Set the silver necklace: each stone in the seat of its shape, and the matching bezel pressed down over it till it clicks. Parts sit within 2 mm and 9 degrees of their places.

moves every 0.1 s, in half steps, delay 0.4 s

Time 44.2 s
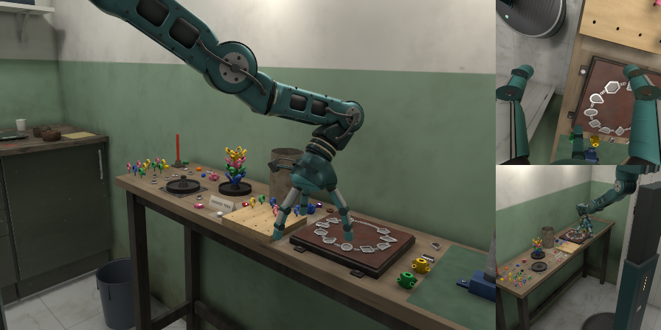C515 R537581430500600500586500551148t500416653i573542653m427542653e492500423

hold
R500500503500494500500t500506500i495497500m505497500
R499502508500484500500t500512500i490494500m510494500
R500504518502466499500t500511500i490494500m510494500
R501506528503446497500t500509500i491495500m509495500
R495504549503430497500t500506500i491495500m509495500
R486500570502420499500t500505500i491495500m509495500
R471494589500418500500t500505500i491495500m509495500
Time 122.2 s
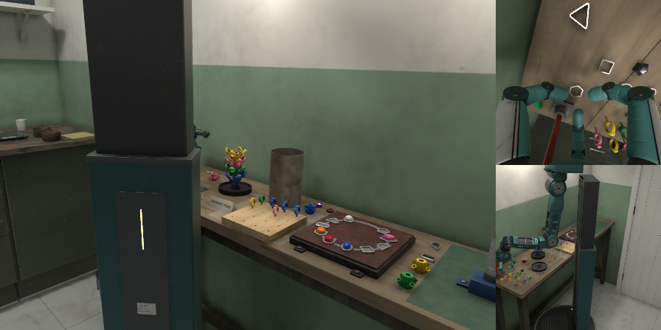C515 R443592590500600500429500430035t500474636i522513636m478513636e445541513

R500526500
R501532498
R501528498
R500520500
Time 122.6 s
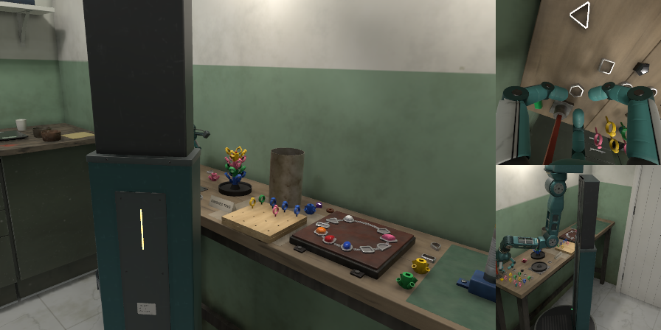C515 R443592590500600500429500429035t500474636i522513636m478513636e445541513

R500512500
hold
hold
Rt500504500i498499500m502499500
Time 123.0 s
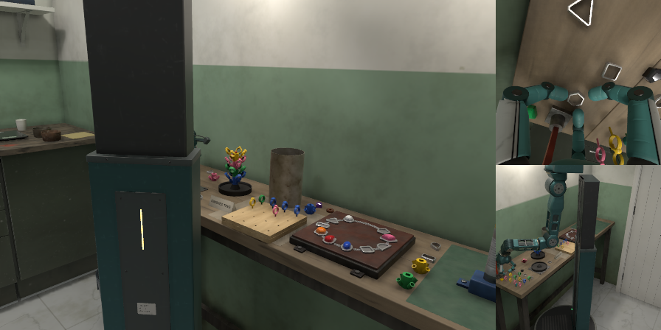C515 R443598590500600500430500429035t500474636i522513636m478513636e445541513

Rt500506500i496497500m504498500
Rm504498500
Rt500504500i496497500m504498500
Rt500498500i496497500m501500500
Ri496497500
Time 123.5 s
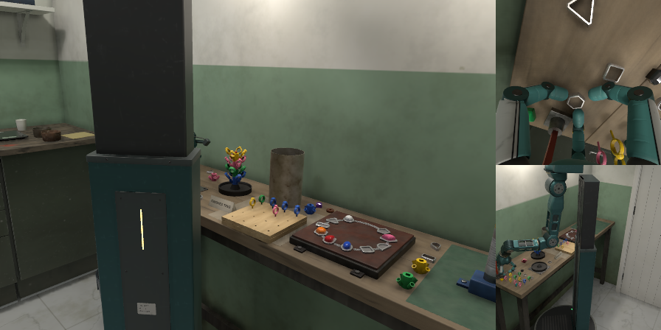C515 R443599590500600500430500429034t500475636i522513636m478513636e445541513

Ri496497500
Ri495497500
Ri495497500
Rt500502499i498499498m503499498
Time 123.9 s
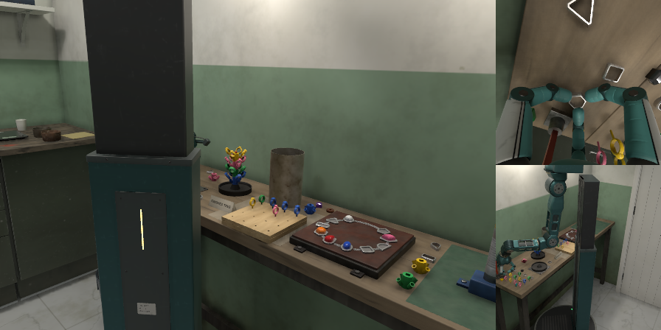C515 R443599590500600500430500429024t500480636i517510637m482511637e445541512

Rt500504499i498499497m505497498
hold
hold
Ri498499499
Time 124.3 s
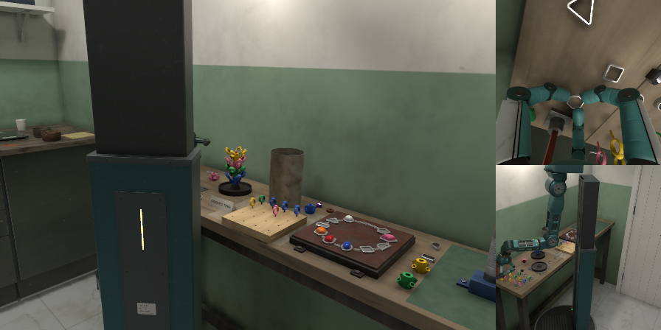C515 R443599590500600500430500429023t500477636i512507637m481511637e445541512

hold
Rm504498498
hold
R500500500
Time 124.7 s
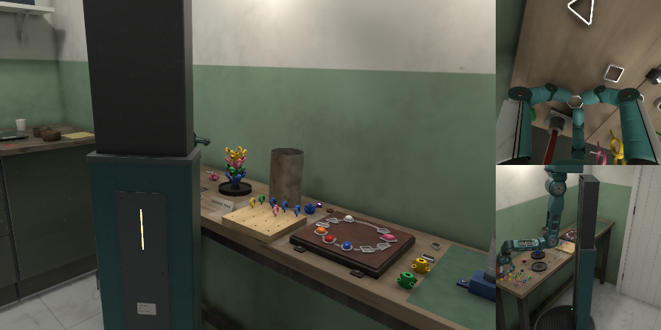C515 R443599590500600500430500429021t500478636i512507636m482510637e445541512

R500490500
R501474498500502500500
R510450493500514500500
R524432480498528499500
R548420461500536497500
R568420443500540497500t500503498m504499498
R579422432500540497500i497499498m505499497
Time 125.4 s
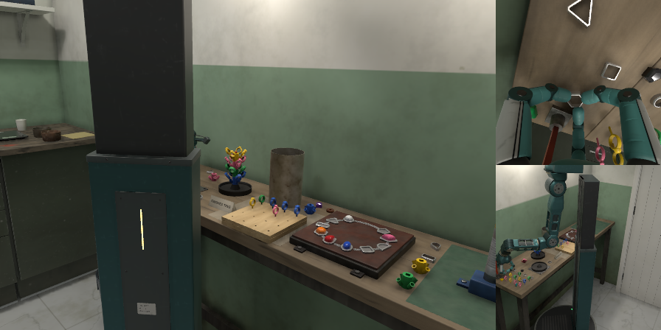C515 R443597590500600500429500429020t500479636i512507636m483510636e445541512

R585426428499538494500m505499497
R585432428499538494500m505499497
R587438425498538496500m505499497
R588446420498538496500m505499497
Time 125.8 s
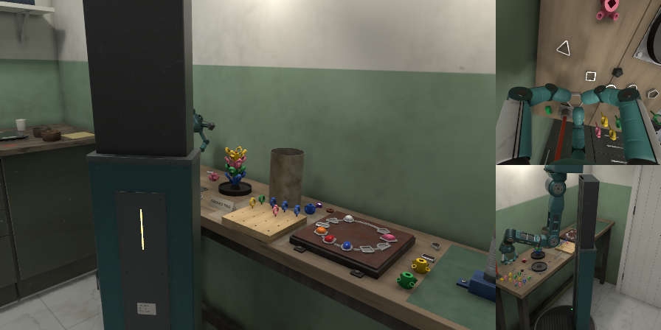C515 R453580582501600500414501449020t500479636i512507636m483510636e446541509

R590454417498540496500m505499497
R592466411497542498500m505499498
R591478405496544499500m505499498
R587488400494546501500m505499498
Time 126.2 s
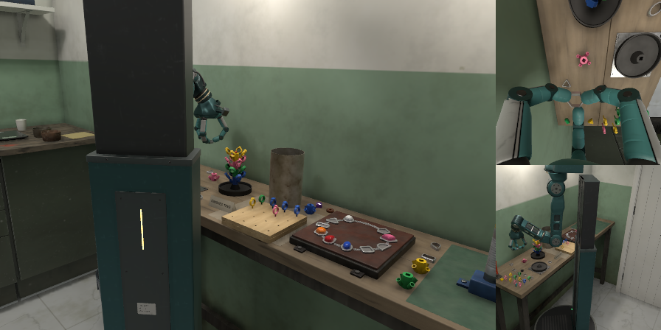C515 R471565566503600500403503476020t500479636i512507636m483510636e447541504

R582492397494548501500m505499497
R576492392496550499500m505499497
R569490387498550499500m505499498
R564490381501550498500m505499498
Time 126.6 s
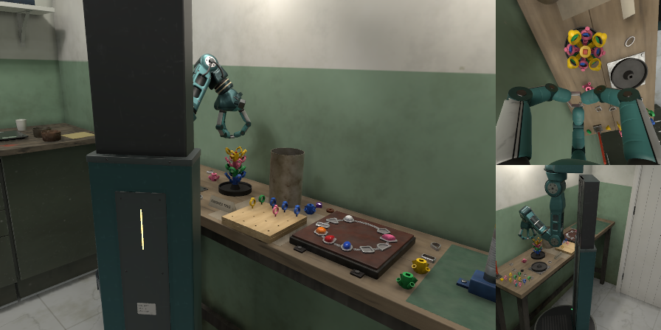C515 R490557546503600498400503507020t500479636i512507636m483510636e446541503

R558492379501550498500m505499498
R555498377503550500500m505499497
R555506377504550498500m505500497
R554518378502550497500m505500497
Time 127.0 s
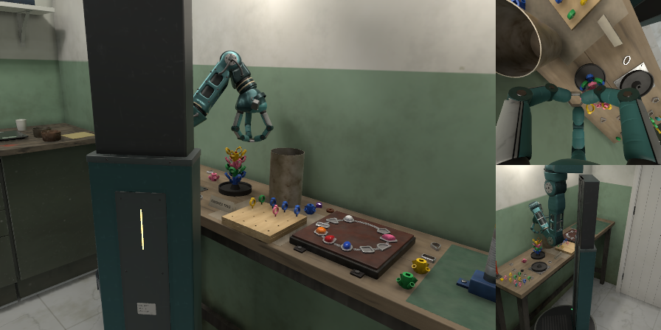C515 R507555523500600496410502543020t500479636i512507636m483510636e449541505

R554532381501550498500m505500498
R555546387498550499500m505500498
R556558392498550499500m505500498
R556568400498550499500m505500498
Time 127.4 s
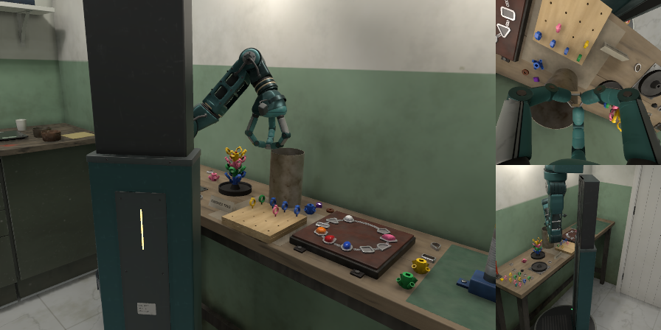C515 R518555497499600501432499573020t500479636i512507636m483510636e457540505

R555574404496548499500m505500498
R554578408496546499500m505500498
R552578414496542499500m505500498
R542562432497534500500m505500498
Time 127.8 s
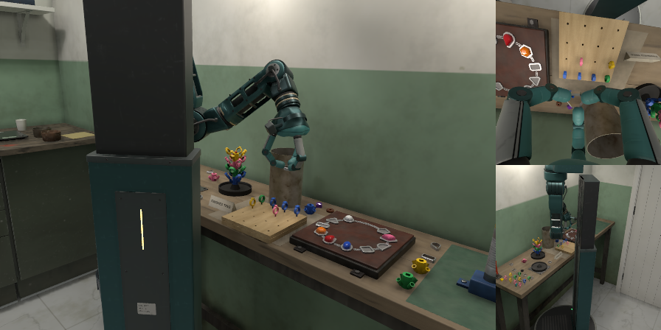C515 R530564472500600502463498593020t500479636i512507636m483510636e467539500

R529544454497524500500m505500498
R516526472497514498500m505500498
R508514486498506499500m505500498
R504504495498502499500i497499499m504500498
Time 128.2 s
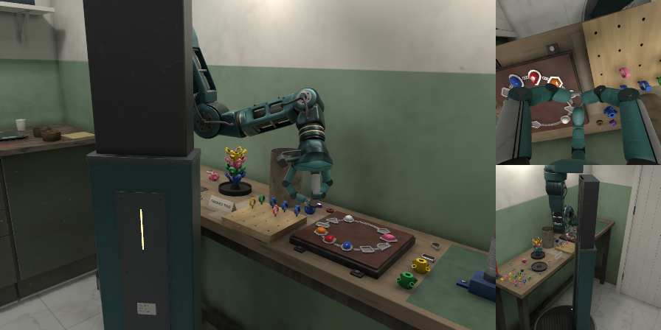C515 R541581453500600501497499600020t500479636i512507636m483510636e479534492

Ri498499499m504500498
Rm504500498
Rt500502499m504500499
Rm504500499
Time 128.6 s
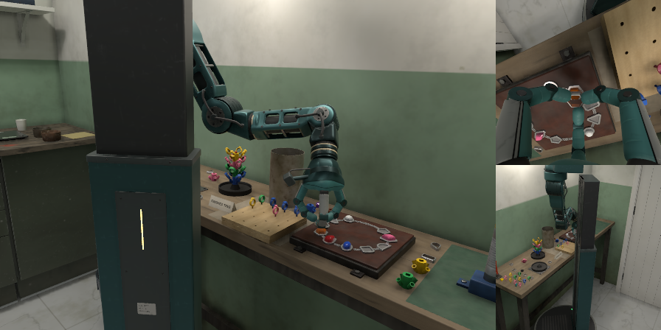C515 R545587446500600500509500600020t500479636i512507636m483510636e486530488

Rm504500499
Rm504500498
Rm504500498
R500502500m504500498
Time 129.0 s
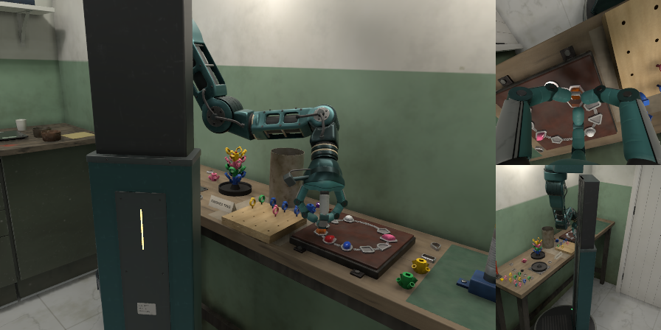C515 R545587445500600500510500600020t500479636i512507636m483510636e486530488

R502508501500504500500m504500498
R502514501500506500500m504500498
R502516501m504500498
R500514500m504500498
R501510498m504500498
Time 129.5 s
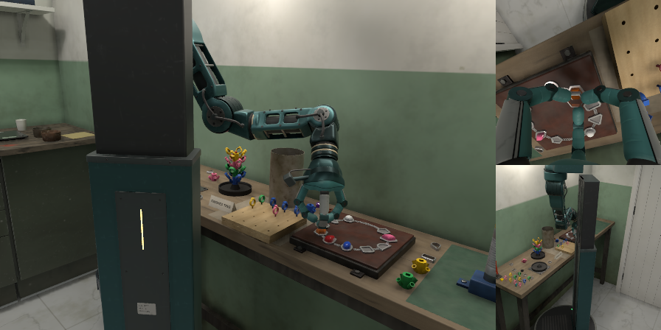C515 R545588445500600500509500600020t500479636i512507636m483510637e486530488

R500508500m503500498
R500504500t500501500i499500500m501500500
Rt500499500i501500500m499500500
Rt500498500i501501500m499501500
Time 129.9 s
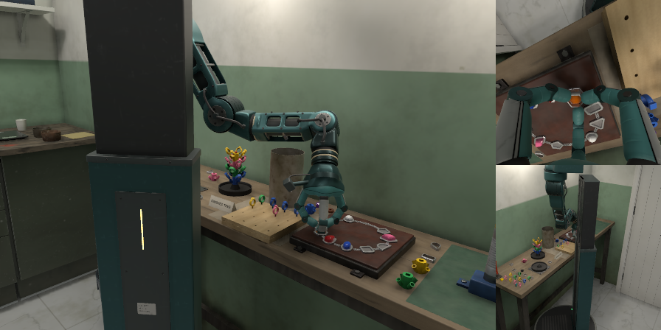C515 R546591446500600500512500599020t500479636i512507636m483510637e487530488

Rt500497500i502501500m498501500
Rt500497500i503502500m497502500
Rt500497500m497502500
R500500500t500499500i505503500m498501500
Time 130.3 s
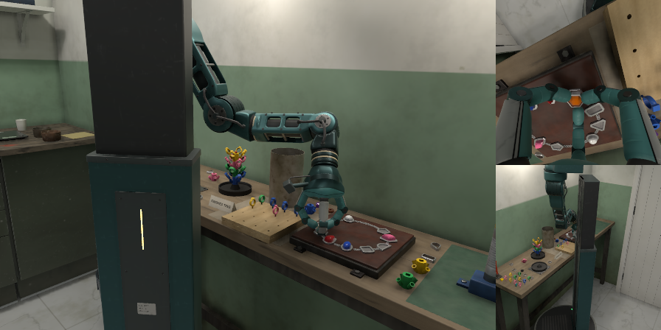C515 R546591445500600500512500599020t500479636i512507636m482510636e487529488

Rt500501500i505503500m500500501
Rm501500500
hold
hold
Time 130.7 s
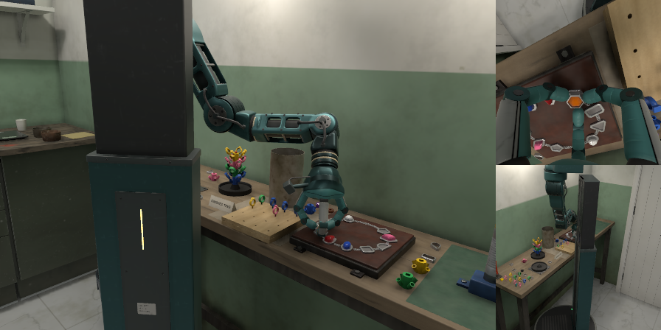C515 R546592446500600500512500599027t500475636i515508636m480512636e487530488

R500490500
R500482500t500503500i498499500m502499500
R502486497t500505500i496498500m504498500
R505494494t500505500m504498500
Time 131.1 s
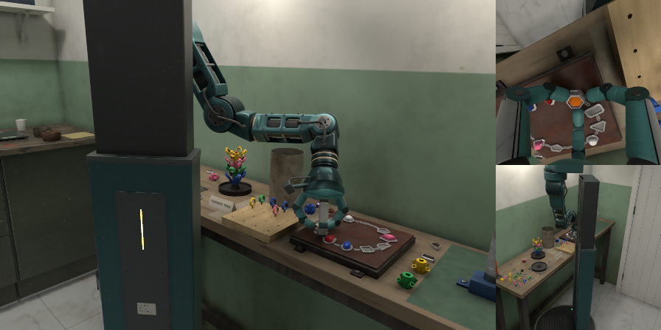C515 R546592446500600500512500599030t500476636i519511636m480512637e487530488

Rt500504500i496498500m504497500
Rt500503500i496498500m504497500
Rt500503500
Rt500500499m502499499
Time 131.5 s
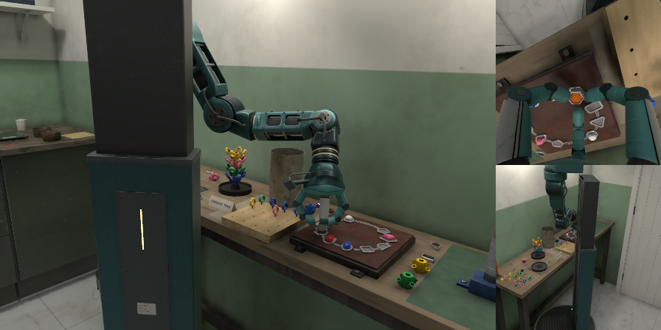C515 R546590445500600500512500599026t500479636i518510636m481511636e487529488

Rt500501500m501499500
R500500500i499499499m502499499
Rt500501500
Ri499500500
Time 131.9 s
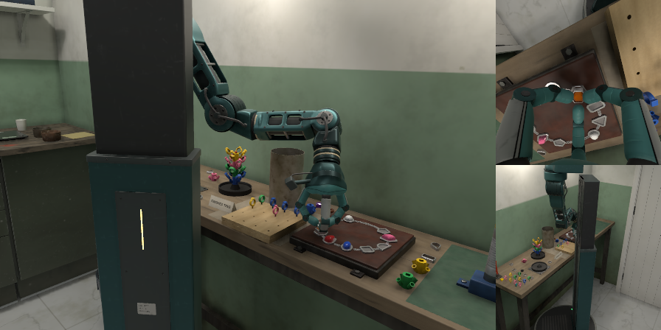C515 R547589445500600500512500599016t500483636i514508636m486508637e488529487

R500506500t500501501i501500501m499500501
R500512500
R500520500
R499526502
R499532502t500499501
R499538502
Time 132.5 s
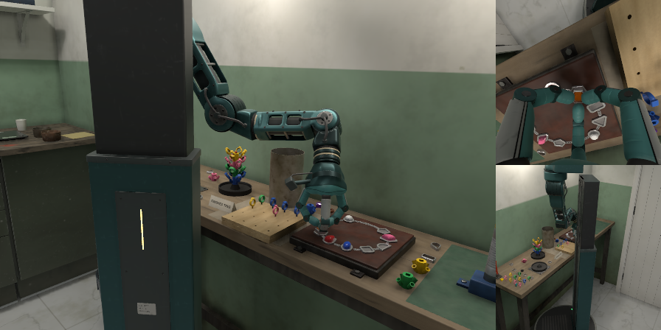C515 R547590445500600500512500599013t500485636i512507636m488507636e488529487

Rt500499501i500500501m500500501
hold
hold
hold
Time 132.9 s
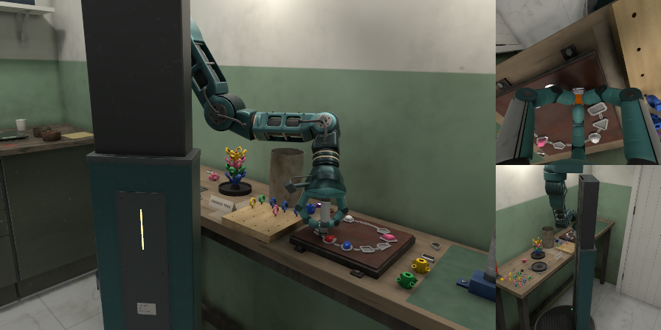C515 R547591444501600499512501599013t500486635i513508635m487507635e488528487

R499510502
R499490502t500498503i501500503m499501503
R498474503500494503500t500495502i503502502m496502502
R496458509500484500500t500496501i503502501
